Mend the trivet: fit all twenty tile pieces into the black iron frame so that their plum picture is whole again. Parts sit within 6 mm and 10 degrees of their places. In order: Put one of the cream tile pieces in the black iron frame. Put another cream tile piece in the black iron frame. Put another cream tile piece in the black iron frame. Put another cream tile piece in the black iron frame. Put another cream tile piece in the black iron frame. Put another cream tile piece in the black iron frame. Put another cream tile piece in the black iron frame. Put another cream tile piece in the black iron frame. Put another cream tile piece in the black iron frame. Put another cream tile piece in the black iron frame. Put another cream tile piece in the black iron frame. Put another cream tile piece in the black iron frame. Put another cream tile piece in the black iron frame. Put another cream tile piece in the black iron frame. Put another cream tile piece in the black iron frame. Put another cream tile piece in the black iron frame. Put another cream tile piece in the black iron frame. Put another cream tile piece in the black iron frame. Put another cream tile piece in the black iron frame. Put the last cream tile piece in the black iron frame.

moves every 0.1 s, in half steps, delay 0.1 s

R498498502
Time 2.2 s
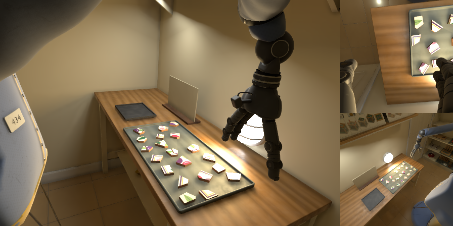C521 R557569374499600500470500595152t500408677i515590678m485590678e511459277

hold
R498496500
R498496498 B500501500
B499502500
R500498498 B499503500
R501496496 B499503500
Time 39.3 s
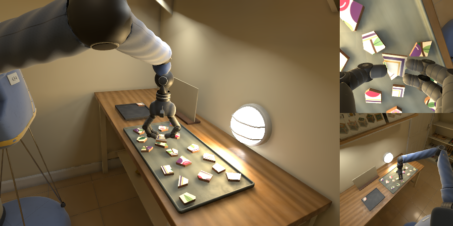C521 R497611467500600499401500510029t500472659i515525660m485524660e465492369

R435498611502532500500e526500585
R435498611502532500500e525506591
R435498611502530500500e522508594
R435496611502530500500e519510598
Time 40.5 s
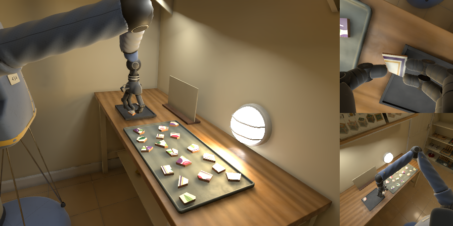C521 R454610541500600499432501573029t500472659i515525660m485524660e469488444

R435498613502524500500e479520608
R435498611502522500500e472518609
R436500608502520500500e469518604
R442502597502518498500e460502598
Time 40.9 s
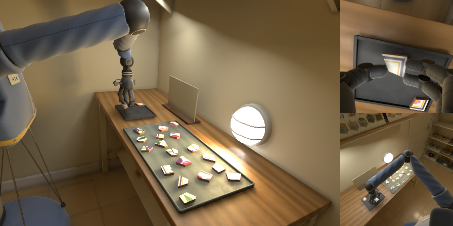C521 R442610562500600499444500583029t500472659i515525660m485524660e465490462

R454508577502514498500e458486579
R469512551502508498500e471496555
R482512527502504500500e488508528
Re500512508
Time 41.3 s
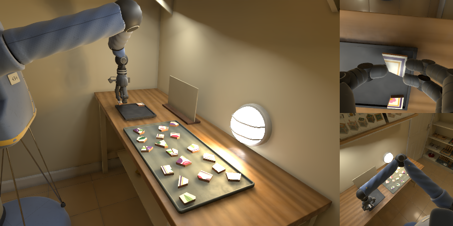C521 R432613579500600499454501589029t500472659i515525660m485524660e456489481

hold
hold
hold
hold
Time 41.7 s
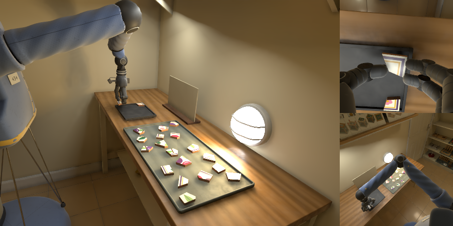C521 R431613580500600500454500589029t500472659i515525660m485524660e457490481

hold
R500498500
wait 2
R498498500
hold
R498500500
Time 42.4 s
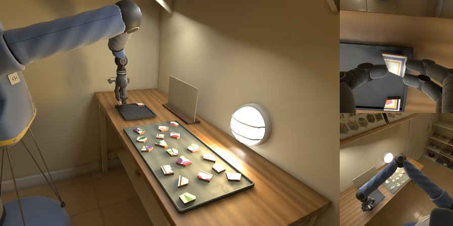C521 R432613580500600500454500589029t500472659i515525660m485524660e457490480

R497508505500494500500
R496514511500490500500
R494512509
R495508503
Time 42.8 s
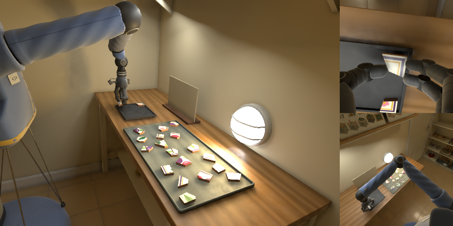C521 R431616581500600500450500587029t500472659i515525660m485524660e457491482

R498508500
R498510500
R496510499
R496510499500498498500
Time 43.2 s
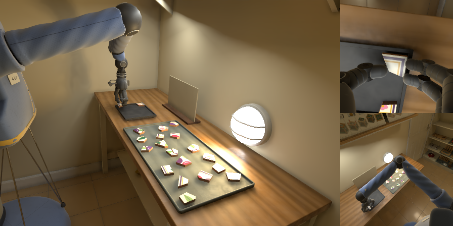C521 R431618581500600500450500587029t500472659i515525660m485524660e457492482

R496510501
R494506501500500500500
R494502501
hold
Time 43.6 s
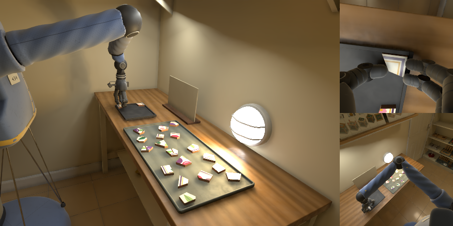C521 R430620581500600500450500586029t500472659i515525660m485523660e457494483

hold
Rt500503499i500498500m500498500
R498498500t500500501i500499500m500499500
Rt500498500i500502500m500502500
R498494500t500497500i500503500m500503500
R498476500t500495500i500506500m500507500
R503456495500496500500t500495500i500506500m500507500e494470491
R526450471500486500500
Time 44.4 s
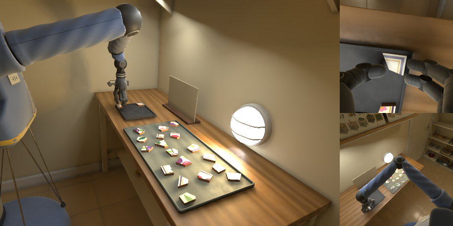C521 R430617581500600500449500586037t500469659i515529660m485528660e457493483

R551456441500476500500m500503500
R574470417500468500500
R584486407498464500500e529472408
R587496403498460500500e525474407
